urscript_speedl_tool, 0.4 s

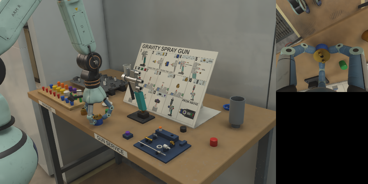R -201 473 957, 0 100 0, 24 0 97, 38, tips 0 -27 133, 23 13 133, -24 13 133. Base. Camera 1268, -2 35 94, 100 7 0

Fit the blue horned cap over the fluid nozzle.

speedl(in_tool([-0.001, 0.001, -0.008, 0.01, 0.01, -0.01]), a=5)
rq_move(218)
set_thumb([0.000, 0.014, -0.005])
set_index([-0.022, -0.013, -0.014])
set_middle([0.023, -0.014, -0.011])
set_base([0.000, 0.000, 0.000])
